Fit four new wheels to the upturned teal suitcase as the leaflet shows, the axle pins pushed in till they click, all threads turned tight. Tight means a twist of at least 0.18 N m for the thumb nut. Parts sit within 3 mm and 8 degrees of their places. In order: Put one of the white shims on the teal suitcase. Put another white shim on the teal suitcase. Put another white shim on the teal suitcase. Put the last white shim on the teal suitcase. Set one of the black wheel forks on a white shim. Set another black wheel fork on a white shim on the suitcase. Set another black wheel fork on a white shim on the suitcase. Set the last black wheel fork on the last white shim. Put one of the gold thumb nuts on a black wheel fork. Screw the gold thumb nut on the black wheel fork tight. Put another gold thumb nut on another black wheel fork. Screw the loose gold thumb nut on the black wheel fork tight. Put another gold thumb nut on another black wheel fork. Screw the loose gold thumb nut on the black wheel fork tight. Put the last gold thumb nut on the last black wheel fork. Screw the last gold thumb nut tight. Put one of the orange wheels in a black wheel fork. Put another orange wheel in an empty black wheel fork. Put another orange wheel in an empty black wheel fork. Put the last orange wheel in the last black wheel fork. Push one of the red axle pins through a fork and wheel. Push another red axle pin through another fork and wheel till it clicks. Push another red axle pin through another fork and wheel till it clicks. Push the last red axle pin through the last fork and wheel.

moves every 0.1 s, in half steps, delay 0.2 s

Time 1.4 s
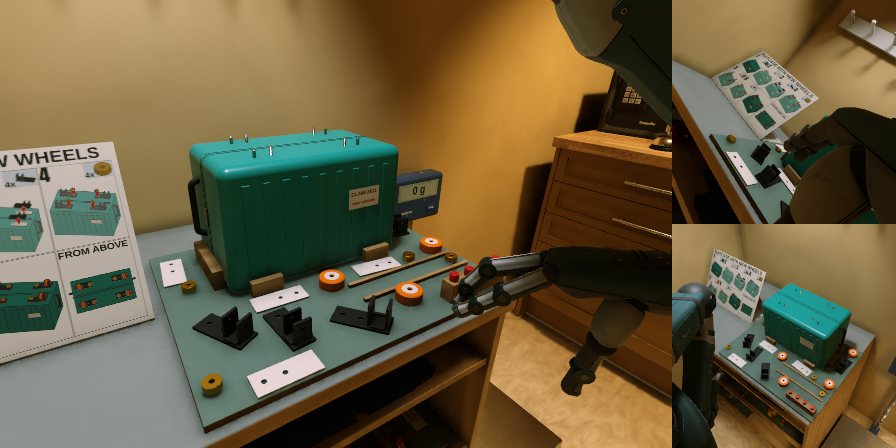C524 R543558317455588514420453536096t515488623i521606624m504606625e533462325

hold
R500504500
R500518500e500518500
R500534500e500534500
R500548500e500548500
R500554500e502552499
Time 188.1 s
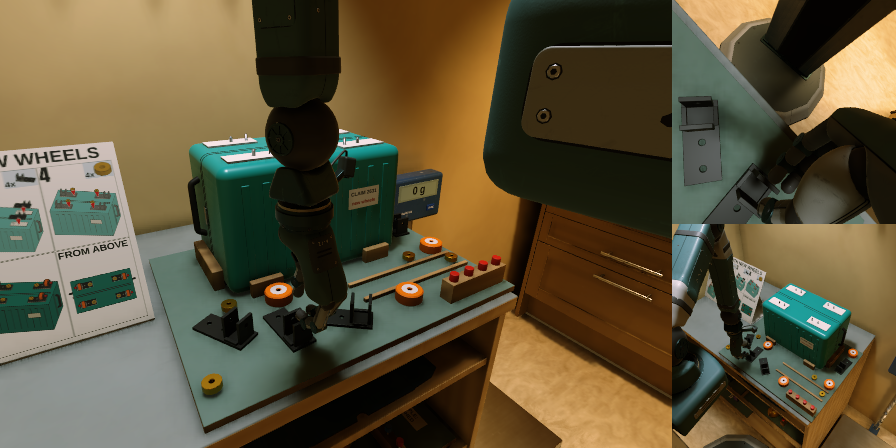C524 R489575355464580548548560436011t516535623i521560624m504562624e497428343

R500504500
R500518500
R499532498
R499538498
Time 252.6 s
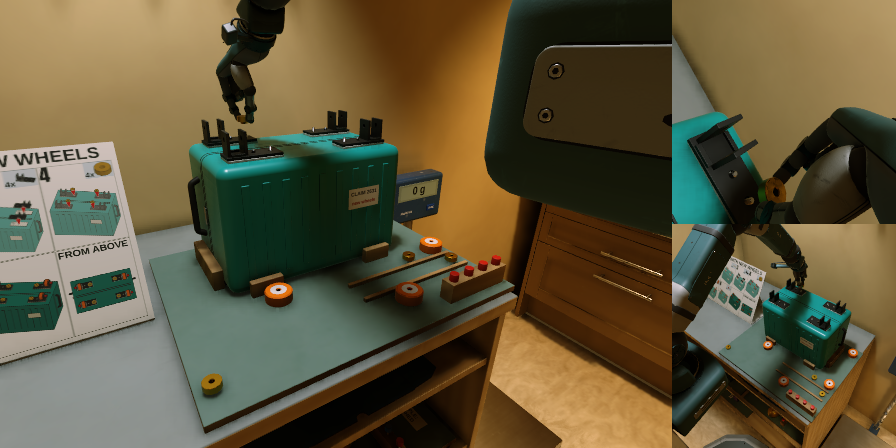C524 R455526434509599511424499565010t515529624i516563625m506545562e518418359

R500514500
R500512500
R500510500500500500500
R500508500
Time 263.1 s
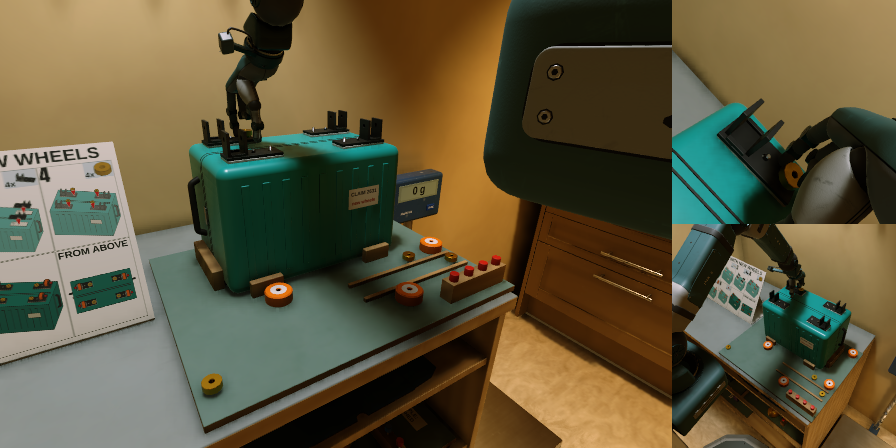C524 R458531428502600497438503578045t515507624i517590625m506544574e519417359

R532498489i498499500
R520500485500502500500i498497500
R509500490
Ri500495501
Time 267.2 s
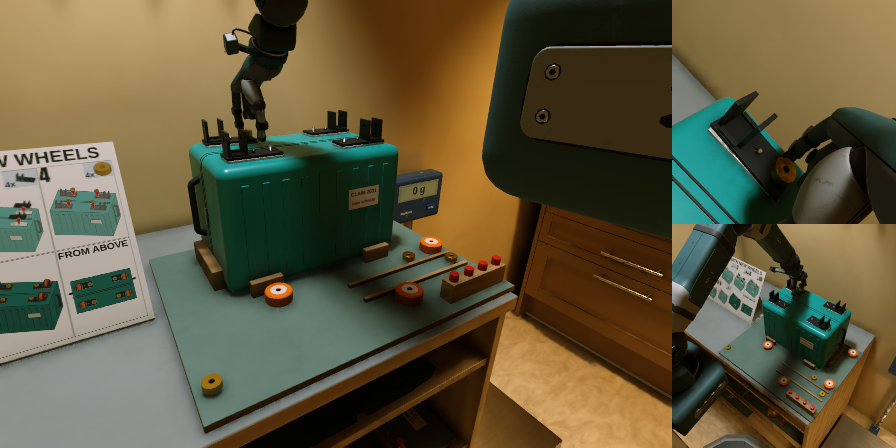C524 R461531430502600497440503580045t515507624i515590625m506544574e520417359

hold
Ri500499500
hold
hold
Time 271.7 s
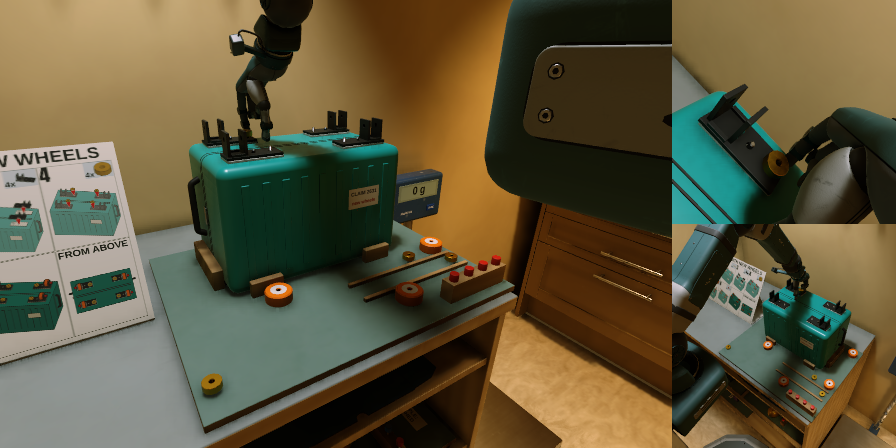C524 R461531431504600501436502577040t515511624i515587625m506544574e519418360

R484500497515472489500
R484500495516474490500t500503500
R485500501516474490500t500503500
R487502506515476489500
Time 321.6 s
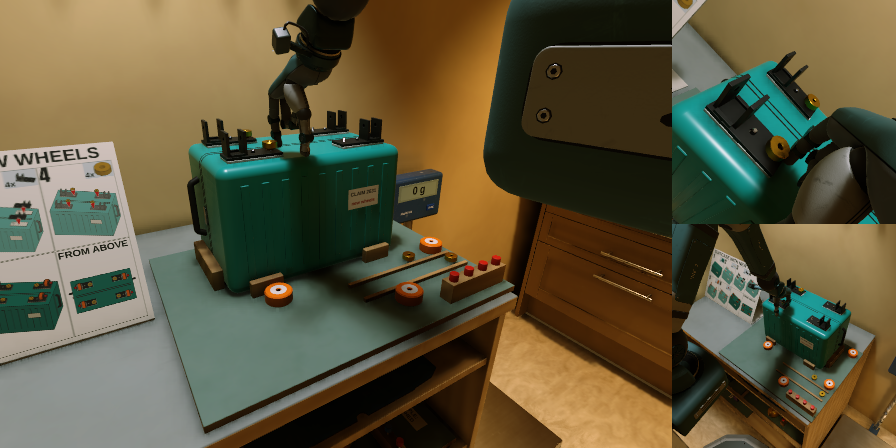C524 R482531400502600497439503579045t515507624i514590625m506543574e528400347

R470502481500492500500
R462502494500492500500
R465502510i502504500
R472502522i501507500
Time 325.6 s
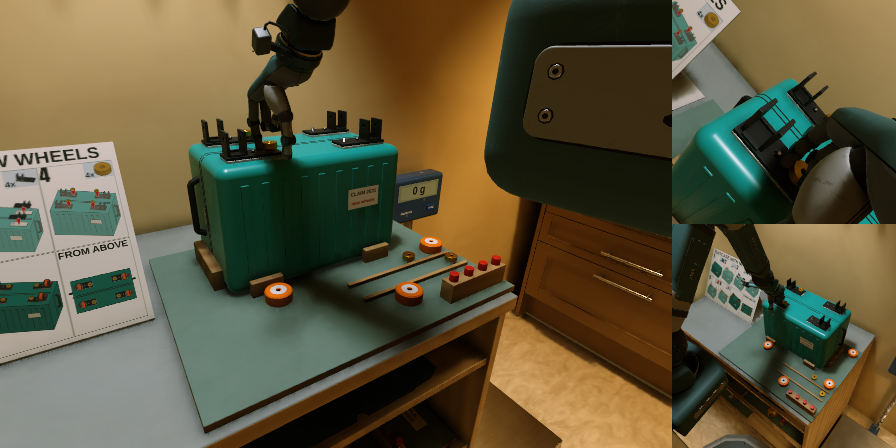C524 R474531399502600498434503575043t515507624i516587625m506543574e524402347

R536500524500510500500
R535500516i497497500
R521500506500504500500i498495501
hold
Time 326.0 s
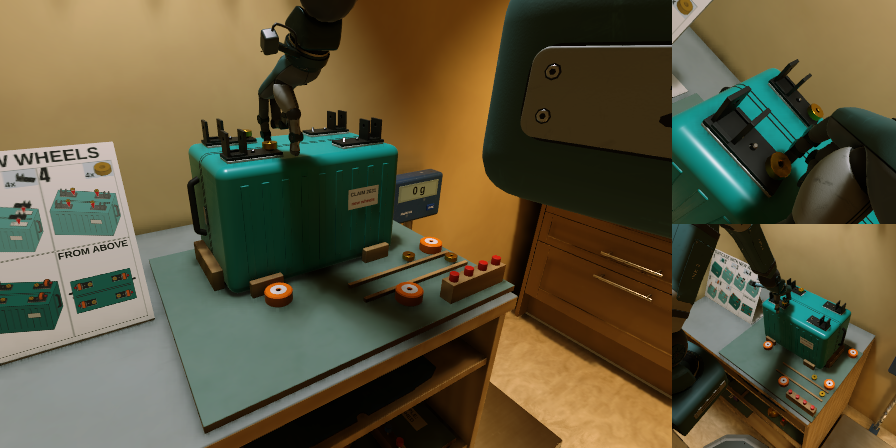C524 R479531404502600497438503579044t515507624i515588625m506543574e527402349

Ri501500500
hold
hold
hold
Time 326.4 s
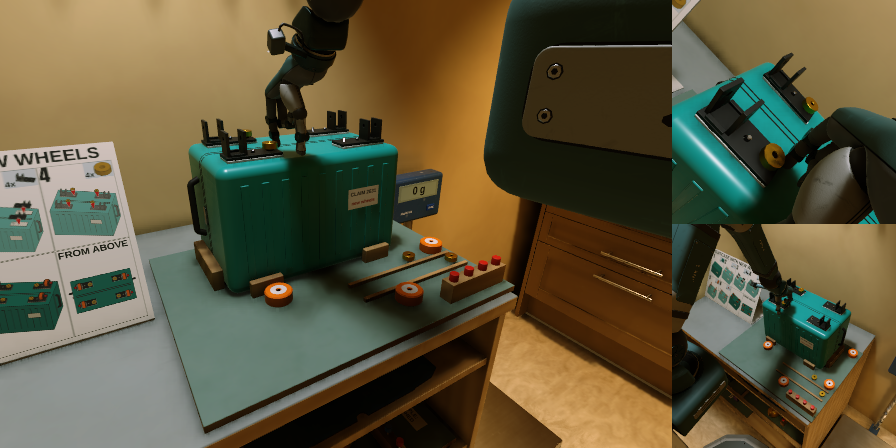C524 R480531404502600497439503579043t515507624i515586625m506543574e527402349

hold
R502500499
R503500501
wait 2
R512500492
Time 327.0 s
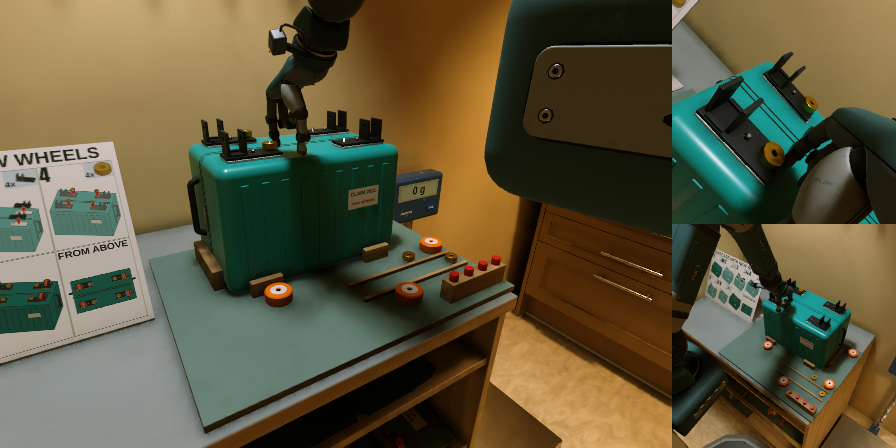C524 R480531404502600497439503579044t515507624i515587625m506543574e527402349

R521500482500502500500
R519500468500500500500
R507498459500496500500
R489500461500492500500
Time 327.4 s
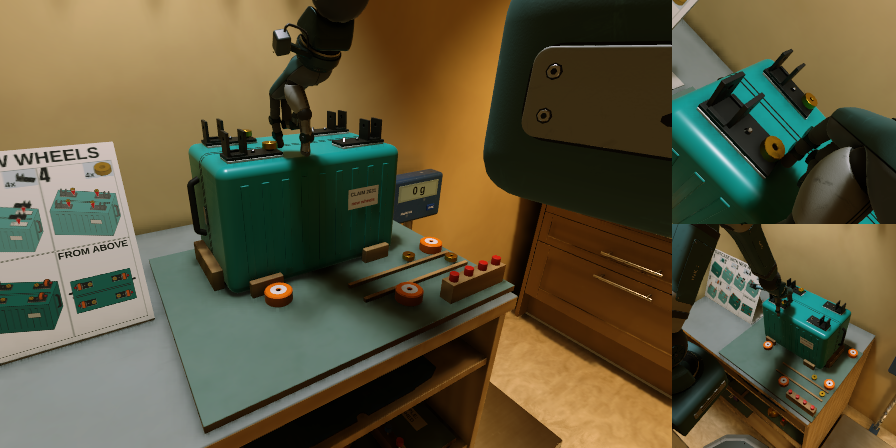C524 R483531402502600497439503580044t515507624i515587625m506543574e528401348

R475500470500492500500
R462500488500492500500
R457500504500494500500
R464500518
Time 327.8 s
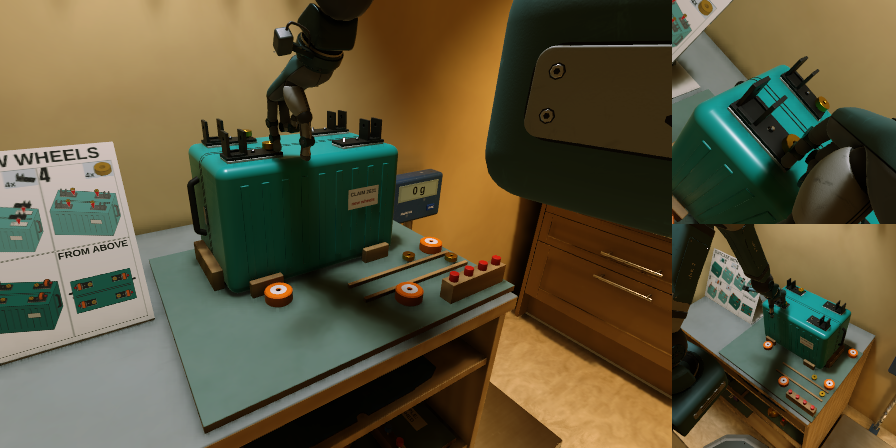C524 R480531395502600498435503576044t515507624i515587625m506543574e526400345

R480500528
R500500532500504500500
R517500532500508500500
R531500530500510500500
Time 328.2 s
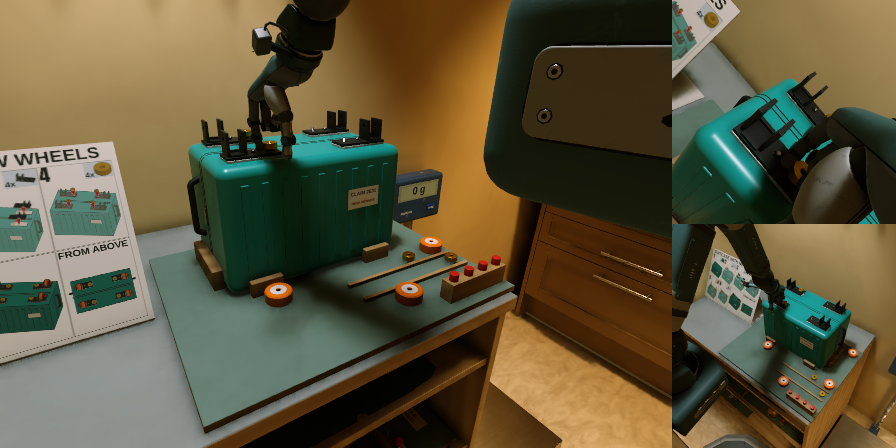C524 R474531399502600498434503575043t515507624i516586625m506543574e525402347

R539500523500510500500i498498500
R536500513i497495500
R519500506500504500500
R491500510500500500500i500499500
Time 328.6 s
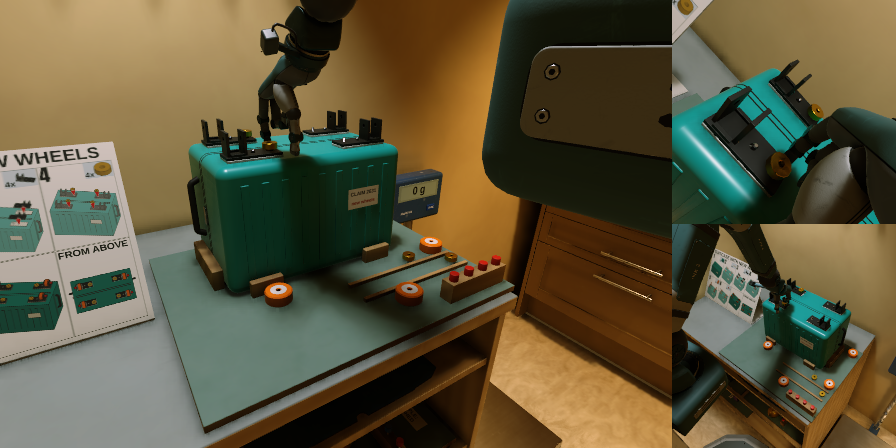C524 R479531404502600497439503579044t515507624i515589625m506543574e527402349

R468500513500496500500
R459500497500492500500
R464500476500490500500
R482500460500492500500
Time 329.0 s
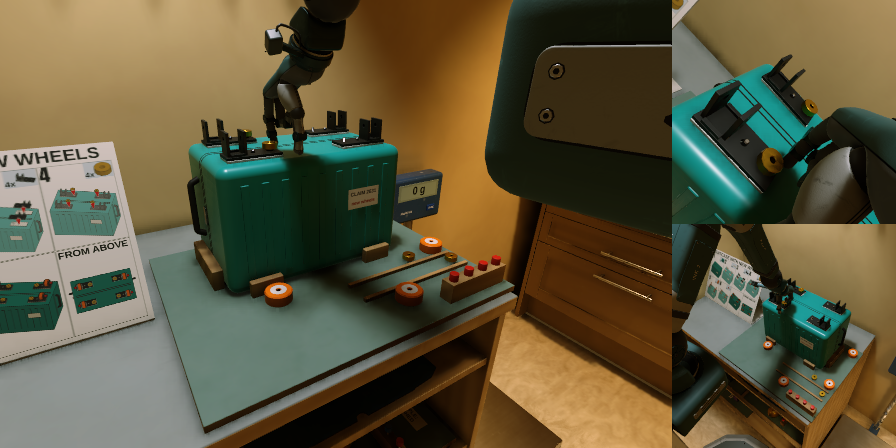C524 R476531406502600498438503578043t515507624i515586625m506543574e525403349

R500500458500494500500
R509500482500500500500
R511500513500504500500
R518500528500508500500
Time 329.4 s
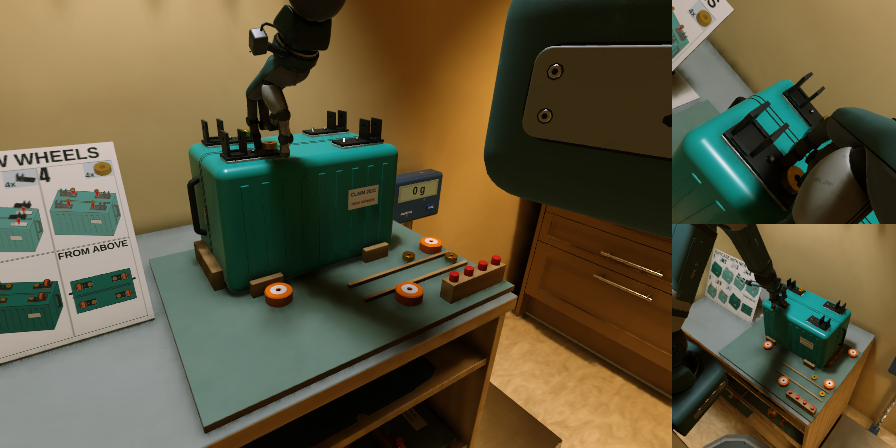C524 R474531398502600498434503575044t515507624i515587625m506543574e524402347

R527500529500508500500
R526500521
R518500509500504500500i498495500
Ri499495501
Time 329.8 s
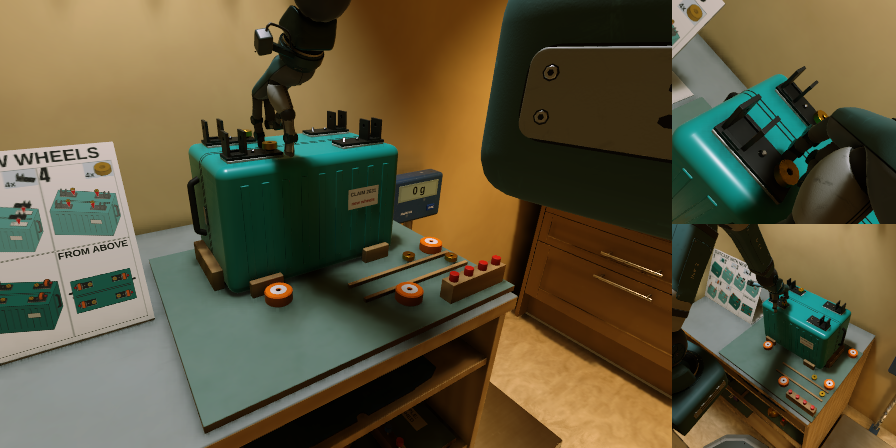C524 R476531403502600498437503577045t515507624i516591625m506543574e526402349

Ri500495501
R501500502499498498500t500505500i501497500
R495500510505490496500i501500500
R489500516512480492500t500505500
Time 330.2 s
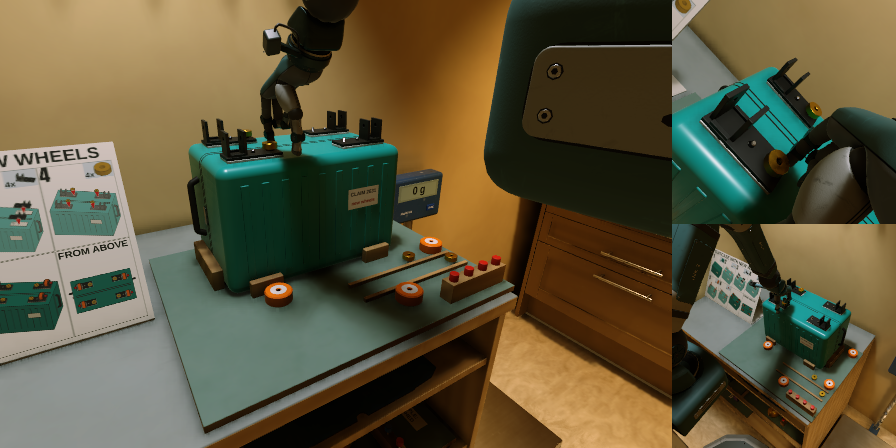C524 R478531404502600498438503578044t515507624i514588625m506543574e526402349

R484500514516474490500t500504500
R483502506516472490500t500504500
R484502497516472490500
R485502492515472489500t500503500
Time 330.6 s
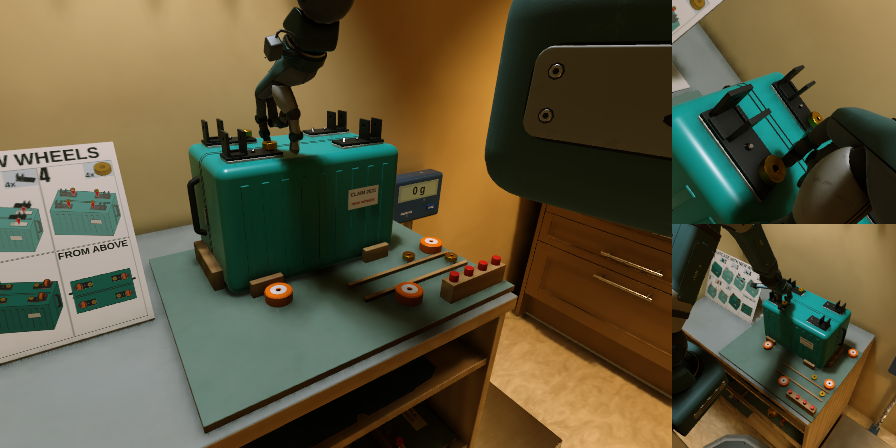C524 R475531407507600507427501569038t515513624i515588625m506543574e525404350

R485500499515472489500t500503500
R487500506516476490500
R494500506511486494500t500499500i500498500
Rt501506499i501491500m500500499
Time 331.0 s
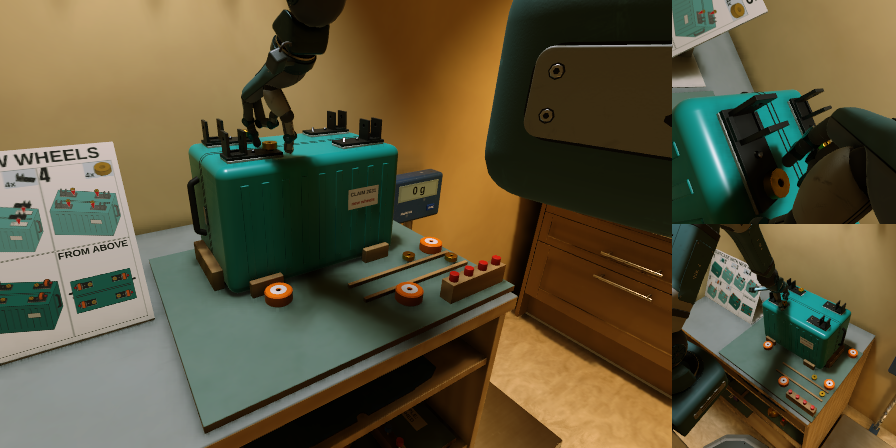C524 R473531407513597520415500552035t515516624i515588625m506543574e523405349

Rt500502500i500495500m500501500
R498500501500500500500t500503500i500495500
R498500501t500501501i500495500m500500501
R500500500t500502500
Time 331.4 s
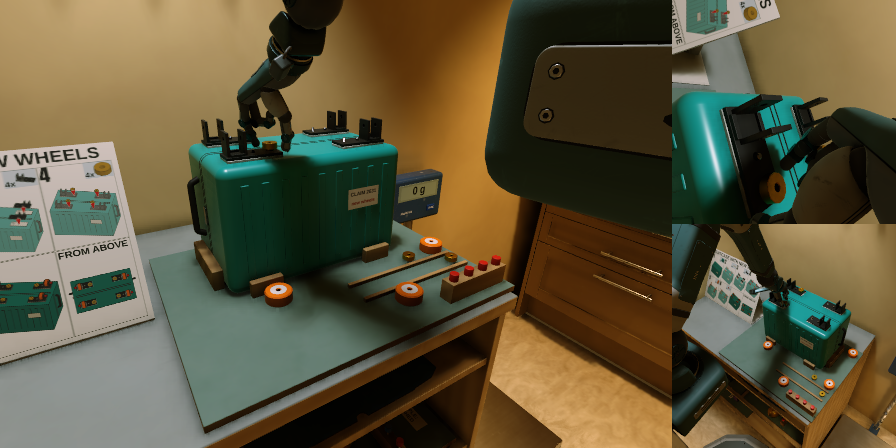C524 R472531407513596524413500549029t515519624i515582625m506544574e523405349

Rt500503500i500495500
Rt500503500i500495500
Rt500503500i500495500
Rt500503500i500495500
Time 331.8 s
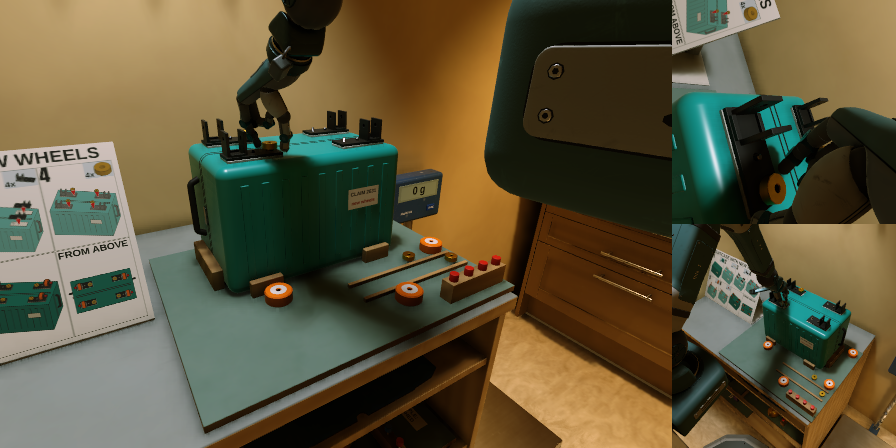C524 R472531407513596524413500549024t515521624i515576625m506544575e523405349

Rt500503500i500495500
Rt500503500i500495500
Rt500503500i500495500
Rt500504500i500495500
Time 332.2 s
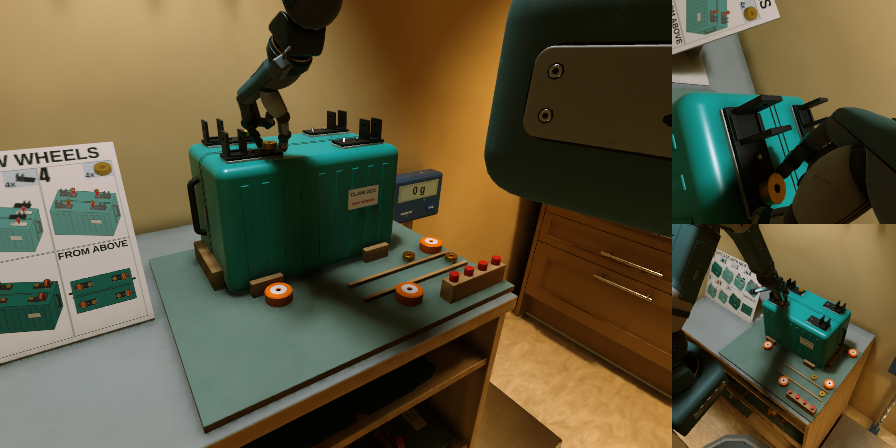C524 R472531407513596524413500549017t516525624i515570625m506543574e523405349

Ri500499500
Rt499501500i500497499
Rt500509498i501489497m500500498
Rm500500497
Ri502488497m500500497
Rt501508498i502489497m500500497
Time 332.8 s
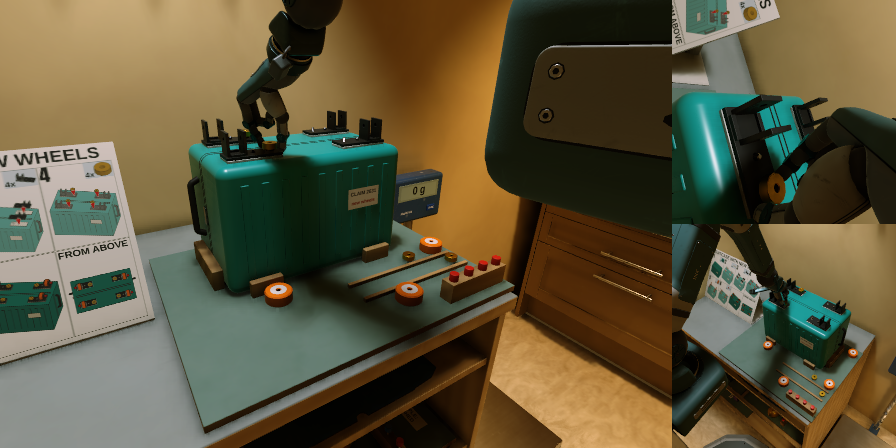C524 R472531407513596524413500549013t515528624i515567625m506544574e523405349

R501500497498502501500t501508498i502488497m500500497
R500500500493512504500t501509497i502487496m500500497
R501500502486522509500t501510497i502486496m500500497
R503500501483528512500t501512497i502485496m500500497
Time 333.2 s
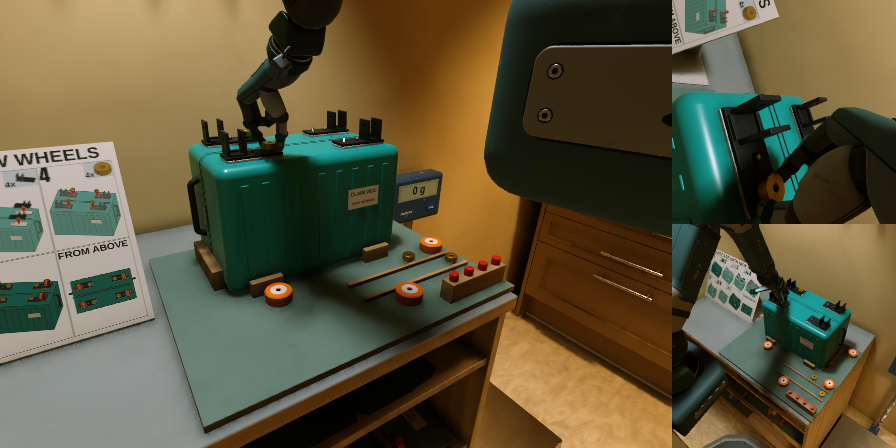C524 R472531408513597523413500550009t515531624i515565625m507544570e523405349

R503500501484530514500t502513496i502485496m500500497
R503500501484530514500t503514496i502484495m500501498
R505500503484530514500t505516495i503483494m500501498
R505500503484530516500t506517495i503482494
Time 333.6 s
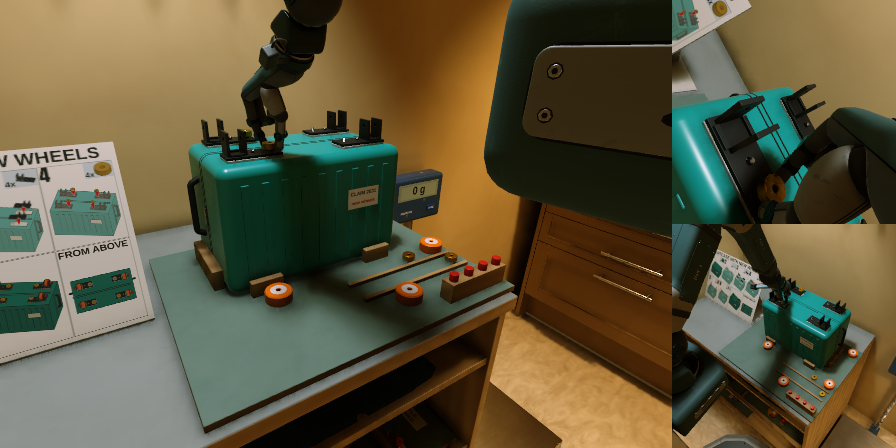C524 R472531408507599509425499566008t513531624i516564625m507544566e523405350

R505500503486530515500t507518494i503481494m500500498
R503500501493518511500
R502500499497508503500
Rt508519494
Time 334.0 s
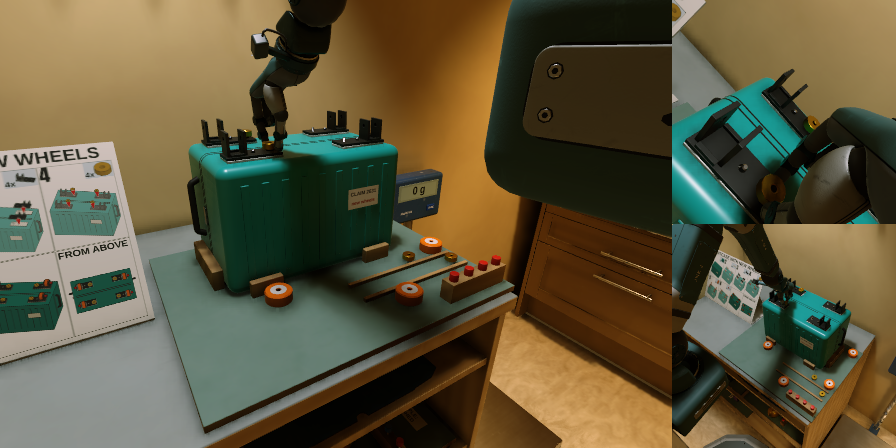C524 R472531408497600498440500580007t512531623i516563625m507545564e524405351

R499500498500500500500
hold
hold
R502500499496512508500t509519494i502481493m500501499
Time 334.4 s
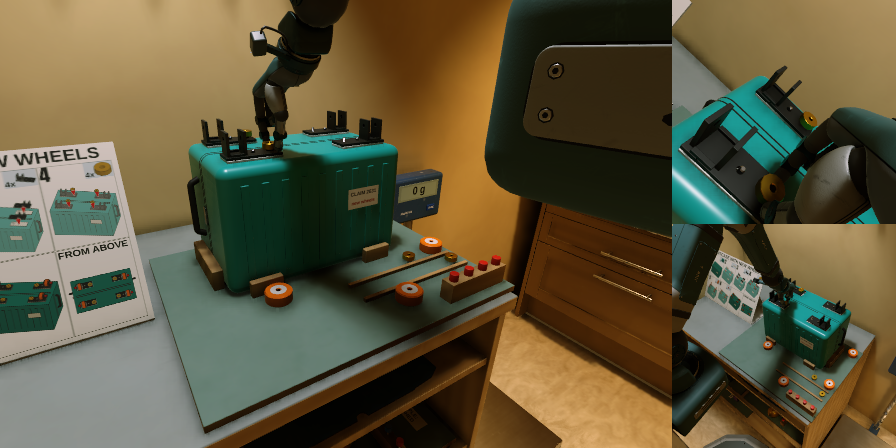C524 R472531408496600498442500581007t512532623i516563625m507544563e524405351

R502500499490524514500
R504500501487530519500
R504500501490532520500
R504500501491532522500
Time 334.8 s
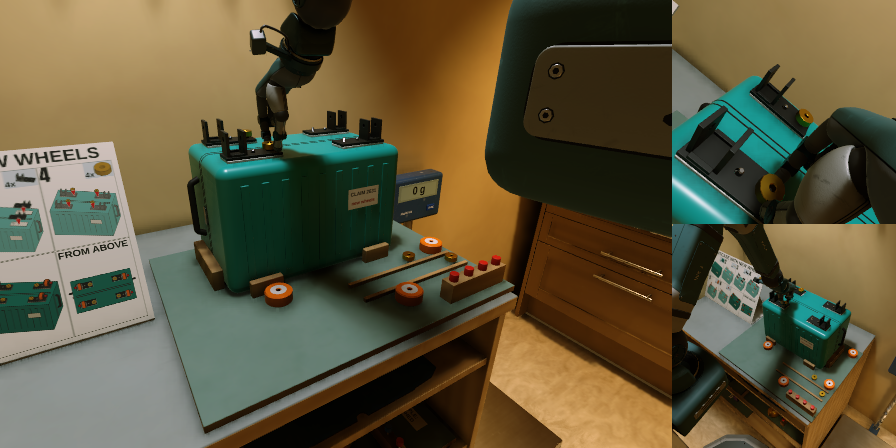C524 R473531408489599494451500587008t513531624i515563625m507545562e525405351

R502500499493530523500t510519494i503482494
R502500499493530523500
R502502499493528523500
R500502500497518516500
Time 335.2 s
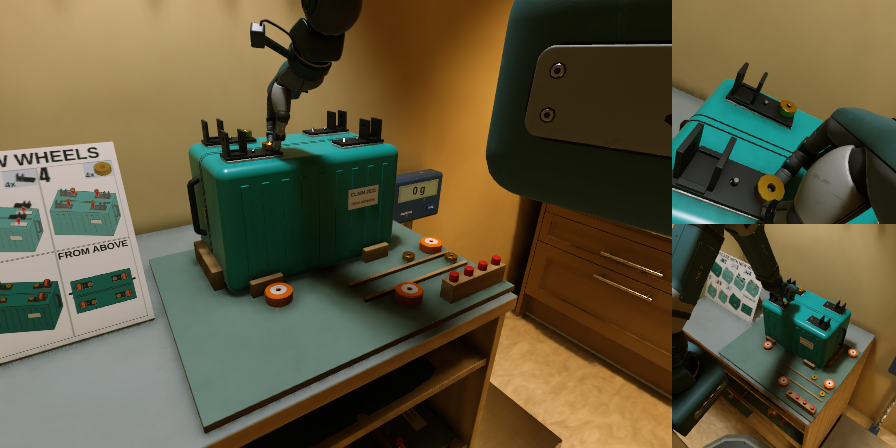C524 R473531408472596492471500596008t512532623i515563625m507545562e525405352

hold
R499502503t513518494i503481493
hold
R498502501501502502500
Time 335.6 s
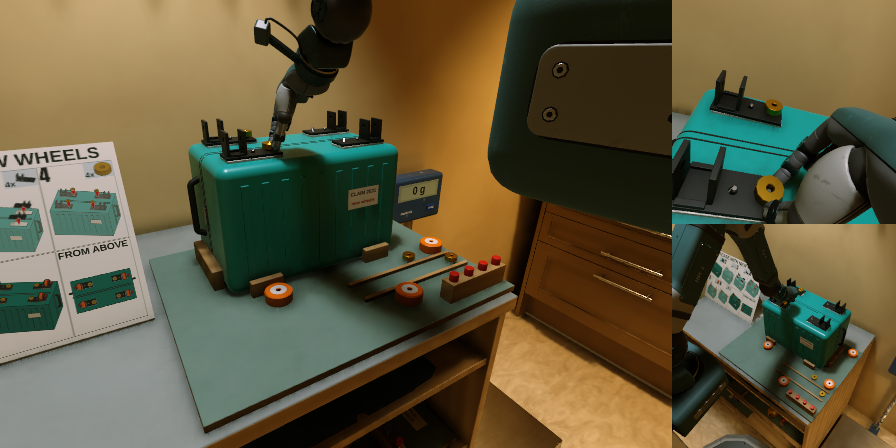C524 R473531408463593493481500598007t511533623i516563625m507545562e525405352

R500502500499512511500
R502504499497522522500t514518494
R502504499497526528500
R500504500500526532500
R496504501503524533500
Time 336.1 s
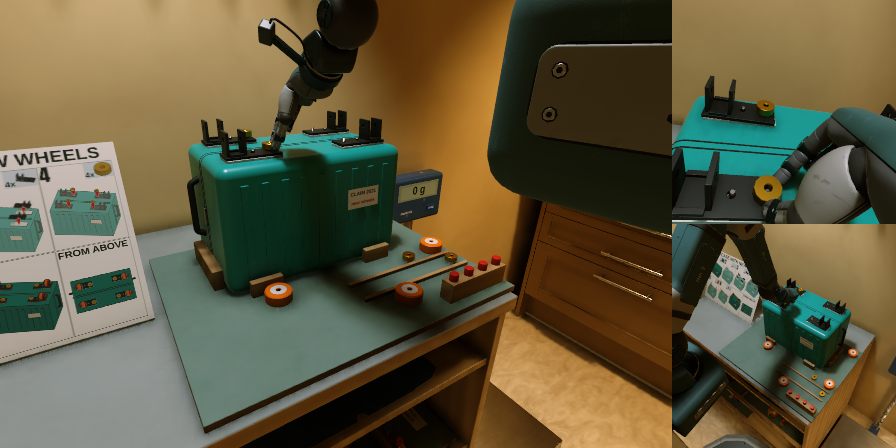C524 R474531407451587496493501600005t513534623i515562625m507545562e525406353

R494504502502520531500t512514495i502485495
R492504503501512521500t503508498i502489497m500499501
R491502505t503506498i502490497m500499502
hold
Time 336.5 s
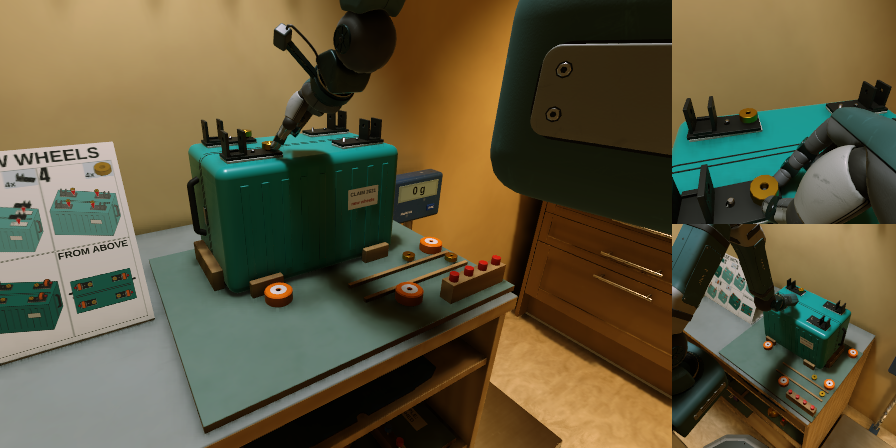C524 R475531407436576504507501600003t513535622i515561625m507545562e524409355

Rt504508498i502487496m500500502
hold
Rt504503499i501493497m500500502
Rt504494501i500503499m500498504
Rt504487502i500510500m499499507
Rt504486502i500511501m499500505
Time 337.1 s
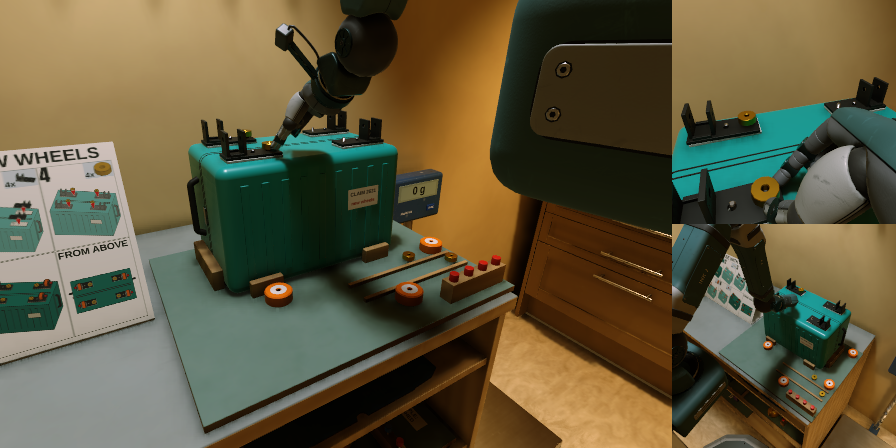C524 R474531407435576504507501600004t511534622i515562624m507544566e524409355

Rt504488502i500509502m500500503
Rt501494501i500503501m500500502
Rt500499500m500500503
R502500499500500500500t499502500
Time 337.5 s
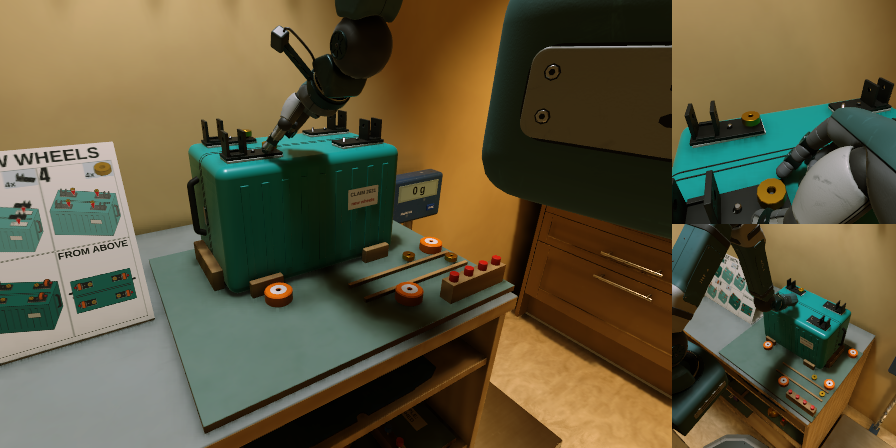C524 R473532408435576505507500600024t516519625i515573626m506543572e523410356

hold
R500500500
hold
hold
R496500499
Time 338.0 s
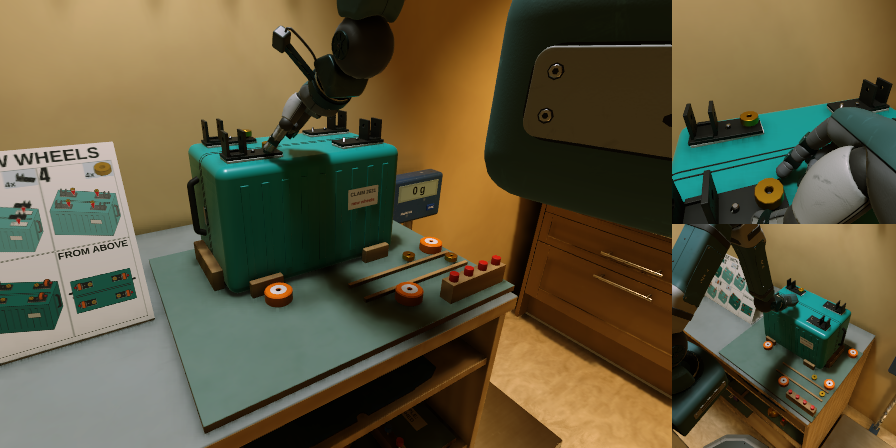C524 R473532408435576505507500600022t515521625i515573626m506543574e524410356

R494498500501498497500
R494496500500490487500
R494496502501484477500
R494496502501478470500
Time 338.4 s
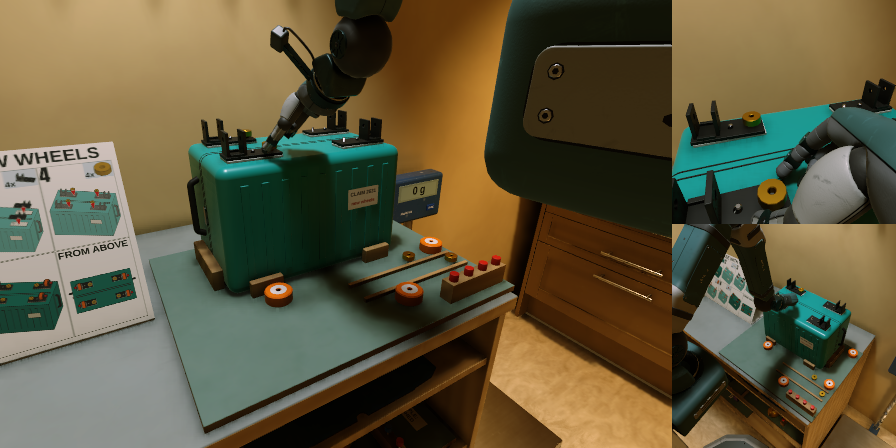C524 R472532408437578503504500600022t515521625i515573626m506543574e524409355

R494496502501476470500
R496496501501476470500
R497496503503474472500
R494498502506474473500
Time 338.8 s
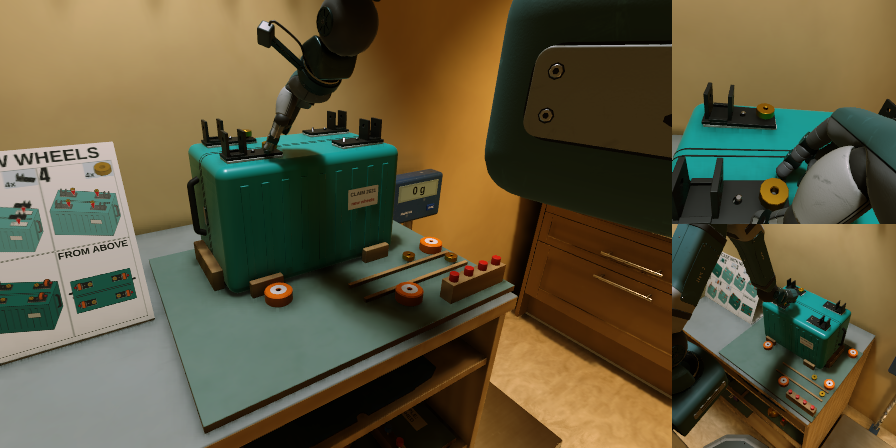C524 R472531408456589495488500599022t515521625i515573626m506543574e525406353

R494498502506472475500
R494498500507472477500
R496498499507472478500
R496498499507472478500
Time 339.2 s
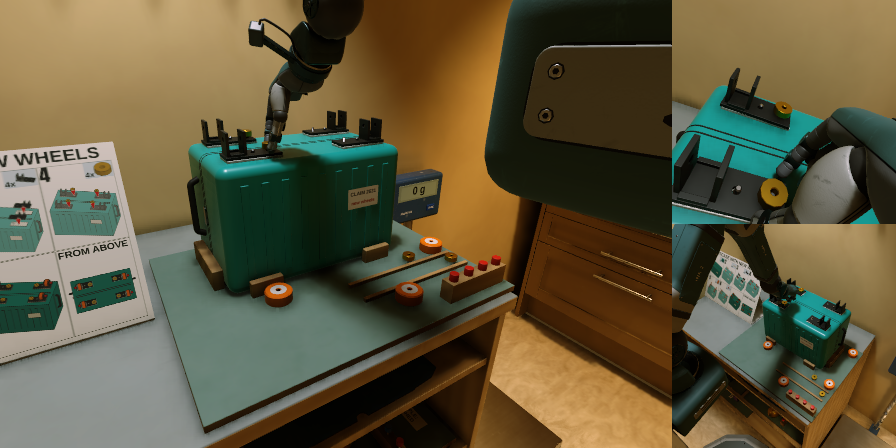C524 R472531408474596492468499595022t515521625i515573626m506543574e525405351

R496498499510470480500
R496500499510470480500
R495500497511470482500
R497500497511470482500
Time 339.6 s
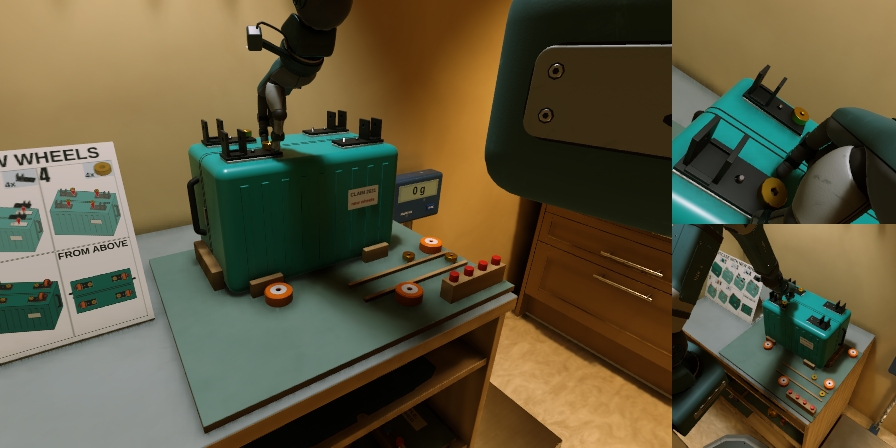C524 R472531408491599495448499586022t515521625i515573626m506543574e524405351

R497500497513470483500
R497498497514470485500
R497500497516470484500
R497500497516470486500
